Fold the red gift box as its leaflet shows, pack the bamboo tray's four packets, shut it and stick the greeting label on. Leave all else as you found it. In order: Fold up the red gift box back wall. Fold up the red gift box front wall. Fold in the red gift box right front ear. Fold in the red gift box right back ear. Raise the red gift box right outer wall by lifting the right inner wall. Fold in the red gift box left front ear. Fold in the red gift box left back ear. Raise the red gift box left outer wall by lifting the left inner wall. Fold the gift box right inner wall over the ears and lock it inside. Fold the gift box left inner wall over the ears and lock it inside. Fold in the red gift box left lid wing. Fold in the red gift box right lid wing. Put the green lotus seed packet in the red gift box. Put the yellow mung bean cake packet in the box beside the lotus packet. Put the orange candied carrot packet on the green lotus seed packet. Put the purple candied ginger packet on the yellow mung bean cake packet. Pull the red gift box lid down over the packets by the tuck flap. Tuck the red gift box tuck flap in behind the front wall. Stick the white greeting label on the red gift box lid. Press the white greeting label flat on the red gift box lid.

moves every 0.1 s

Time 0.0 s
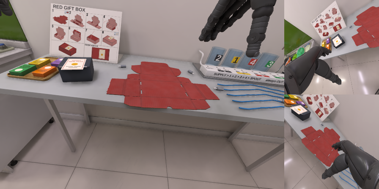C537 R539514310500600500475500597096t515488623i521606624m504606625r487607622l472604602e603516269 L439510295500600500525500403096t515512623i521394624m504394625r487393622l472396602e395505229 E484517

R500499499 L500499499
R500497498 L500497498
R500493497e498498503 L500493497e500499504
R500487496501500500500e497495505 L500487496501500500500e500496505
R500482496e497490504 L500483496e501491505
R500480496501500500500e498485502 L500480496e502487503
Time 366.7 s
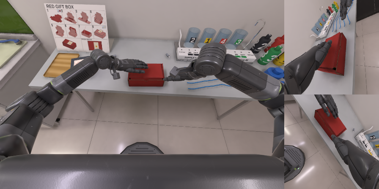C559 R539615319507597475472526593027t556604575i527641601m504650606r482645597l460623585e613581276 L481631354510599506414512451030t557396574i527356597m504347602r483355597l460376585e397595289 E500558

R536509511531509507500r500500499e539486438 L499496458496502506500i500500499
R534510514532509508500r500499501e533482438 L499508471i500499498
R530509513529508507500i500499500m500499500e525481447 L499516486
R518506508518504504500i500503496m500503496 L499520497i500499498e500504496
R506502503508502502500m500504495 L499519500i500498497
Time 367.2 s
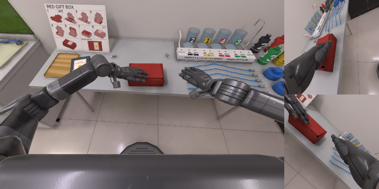C559 R554620327497598521484479596025t556604575i526639603m504648609r482645597l460623585e627574251 L481635342505600503413506452028t555396574i527358599m504347602r483355597l460376585e393596287 E500558

L499515502i500498497
L499514500
L499510500i500498497
hold
R500499500i500499500m500499500 L500495500m499501502
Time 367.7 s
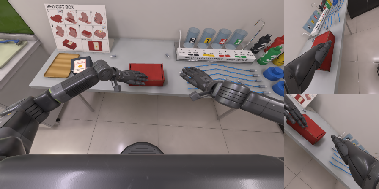C559 R554620327496597523485477596027t556604575i526641601m504650606r482645597l460623585e627574250 L481641343505600503413506452028t555396574i526359600m505346601r483355597l460376585e394598285 E500558

Ri500503496m500503496 L500485500
L499475500
L496472497500498500500
L484477485503493498500
Ri500499500 L471485473505488495500m500500499
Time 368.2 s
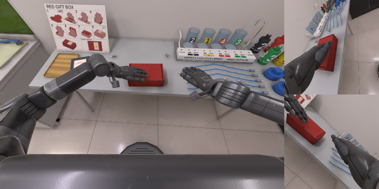C559 R554620327496597522485477596027t556604575i526641600m504650606r482645597l460623585e627574250 L479631341506600504414507449028t555396574i526359600m504347603r483355597l460376585e390594285 E500558

Ri501503496 L463490465506485493500
L462491465506484492500
L462492465506484492500
L463492466506484493500
L464492467506484493500
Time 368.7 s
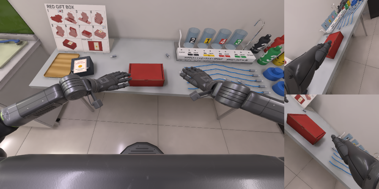C559 R554620327496597523485477596027t556604575i527641600m504650606r482645597l460623585e627574250 L461627325515597518433523430028t555396574i526359600m504347602r483355597l460376585e370590260 E500558

Ri500499500 L468492469506485494500
Ri500503497 L480495480
Ri500499500 L492498492501497499500
Ri500504495
hold
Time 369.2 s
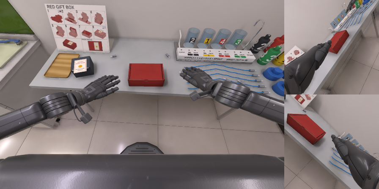C559 R554620327496597523485477596026t556604575i526639602m504650606r482645597l460623585e627574251 L453624317518595525444531423028t555396574i526359600m504347602r483355597l460376585e363581246 E500558

Rm500499500
Rm500503496
Rm500504495
R499500500
R499500501
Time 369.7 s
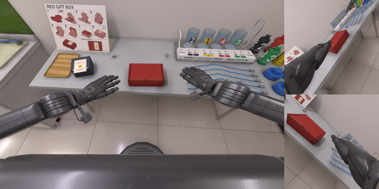C559 R554620327496597523485477596027t556604575i526640601m504650606r482645597l460623585e627574251 L453625318518595525444531423028t555396574i526359600m504347602r483355597l460376585e363582246 E500558

hold
hold
Rm500499500
Rm500503496
Rt504498501i500501499m500503496
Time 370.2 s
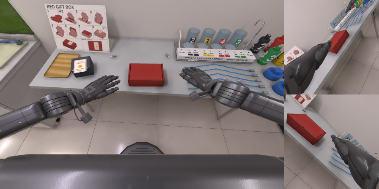C559 R554620327496597523485477596026t556604575i526640601m504649608r482645597l460623585e627575251 L453625317518595525444531423028t555396574i526359600m504347602r483355597l460376585e363582246 E500558

Rt520479513i500492508m500501499r500489510l500498502
Rt520450531i499479517m501481512r502447523l503474517
Rt497421545i498469521m502465517r506406502l512434512
Rt453408539i498477515m502462515r507410462l517421482
Rt442428520i499484508m501476506r506447450l513443459
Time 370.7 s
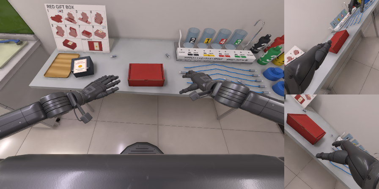C559 R554620327496597523485477596081t549516625i524611622m506613624r489544590l471547588e627575251 L453625317518595525444531423028t555396574i526359600m504347602r483355597l460376585e363582246 E500558

Rt455458504i499493503m500489502r502485465l509479465
Rt480482497l505498485
Rt492498499m500498500r500500494l502500494
R495498506501494491500t496507500i500494501m500493500l501500496
R487497516502485476500t498511501i500488501m500488500
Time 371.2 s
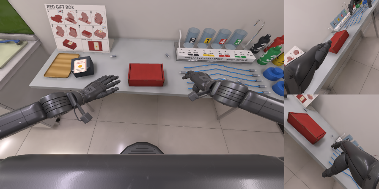C559 R553620329502597523479478595094t515494624i523602625m506603625r490540566l479539560e626575252 L452625318518595525444531423028t555396574i526359600m504347602r483355597l460376585e363582246 E500558

R479496524503478465500t499513500i500488501m500488500
R477496527504476461500t500512500i500488500m500488500
R478497527503476461500t500512500i500488500m500488500
R479497526502475460500t500513500i500489500m500488500
R480497525501475460500t500515500i500489500m500488500e465497548
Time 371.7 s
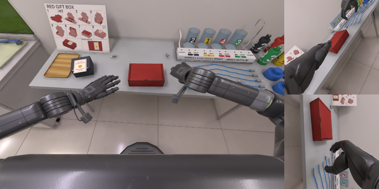C559 R545618341549578538436504576055t515513624i523583626m506584625r490540566l479539560e612585276 L453625317518595525444531423028t555396574i526359600m504347602r483355597l460376585e363582246 E500558

R481497525500475461500t500512500i500488500m500488500
R481498525498476461500t500509500i500488500m500488500
R482498524497476461500t500500499i500498500m500498500
R482498524496475461500t501508498i500496499m500495499r500500498l500500498
R484498524494475462500t500501500i500497500m500497500r500500501l501500500
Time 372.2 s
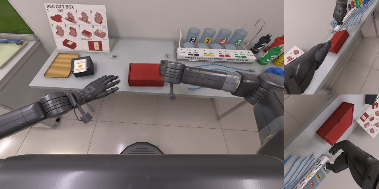C559 R537615355569540561429554545033t515525623i523572625m506573625r490540565l479539559e596580295 L453625317518595525444531423028t555396574i526359600m504347602r483355597l460376585e363582246 E500558

R484498524493476461500t500505499i500494499m500495499r500500499l500500499
R486498524493476462500t499498501i500499500m500499500r500500501l500500501e470478524
R486498525491476462500t500503500i500498500m500498500 L501499499
R487496525489476462500t501509498i500496499m500495498r500501498l500501498
R486496524488476462500t500502500i500499500m500499500r500500501l501500500
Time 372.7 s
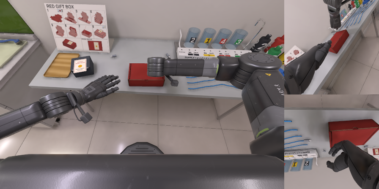C559 R529613368555509583468594511021t516531623i523566625m506567624r490540565l478539558e581570306 L453624317518595525444531423028t555396574i526359600m504347602r483355597l460376585e363581246 E500558

R487495524488476463500t500496501i500502501m500501501r500500501
R490496519490482472500i500503501l500500501
R496497510495490485500
hold
hold
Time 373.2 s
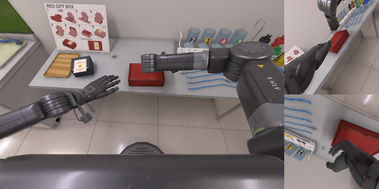C559 R525612375539503592499600497029t515525624i523569625m506569626r490540566l478539559e573564310 L453624317518595525444531423028t555396574i526359600m504347602r483355597l460376585e363582246 E500558

hold
hold
hold
R501499498
hold
hold
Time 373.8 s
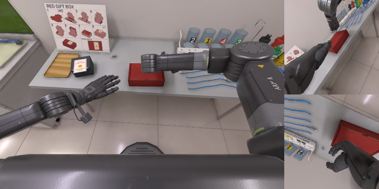C559 R525612374539503592499600497029t515524624i523569625m506569626r490540566l478539559e573564310 L453624317518595525444531423028t555396574i526359600m504347602r483355597l460376585e363581246 E500558

hold
hold
B500500501
B500503508
B499507520
B498512534
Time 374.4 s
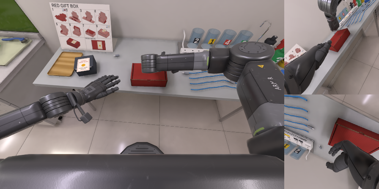C559 R525612374539503592499600497029t515524624i523569625m506569626r490540566l478539559e574564309 L452624317518595525444530423028t555396574i526359600m504347602r483355597l460376585e363581247 E500558

B497517546
B497521557
B497524566
B496526573
B495528576
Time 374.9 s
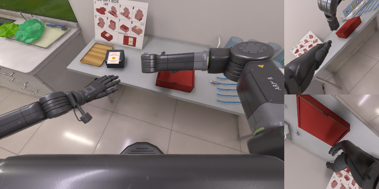C559 R525612374539503592499600497029t515524624i523569625m506569626r490540566l478539559e577564308 L453624317518595525444531423028t555396574i526359600m504347602r483355597l460376585e365581249 E500558

B495528576
B495527576
B495525572
B496524566
B497521558
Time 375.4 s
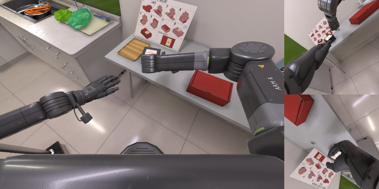C559 R525612374539503592499600497029t515524624i523569625m506569626r490540566l478539559e577564309 L453624317518595525444531423028t555396574i526358600m504347602r483355597l460376585e365582249 E500558

B498517547
B498512535
B499508522
hold
hold
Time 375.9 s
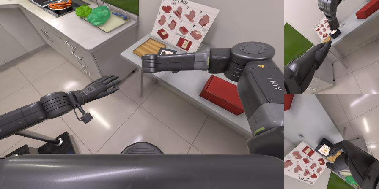C559 R526612374539503592499600497029t515524624i523569625m506569626r490540566l478539559e574564311 L453624317518595525444531423028t555396574i526358600m504347602r483355597l460376585e364582246 E500558

hold
hold
hold
Li500498497
hold
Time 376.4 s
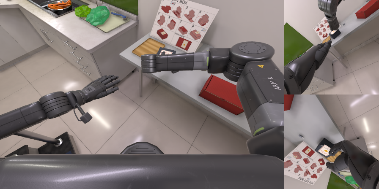C559 R525612374539503592499600497029t515524624i523569625m506569626r490540566l478539559e573564310 L453624317518595525444531423028t555396574i526359600m504347602r483355597l460376585e363581246 E500558

hold
hold
R501518501
R499537503500499500500
R499548505
R501541509
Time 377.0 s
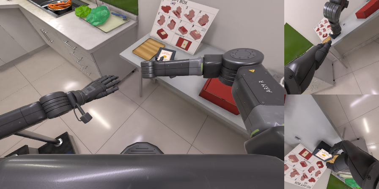C559 R524623376538503592499600497030t515524624i523569625m506569626r490540566l478539559e571570310 L453624317518595525444531423028t555396574i526359600m504347602r483355597l460376585e363581246 E500558

R505531514
R507520518500499501500 L501499499
R509509519
R509503519
R509500518
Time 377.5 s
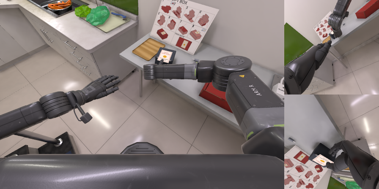C559 R527633384538503593498600497030t515524624i523569625m506569626r490540566l478539559e568575309 L453624317518595525444531423028t555396574i526359600m504347602r483355597l460376585e363581246 E500558

R507499516
R505498510
hold
hold
hold
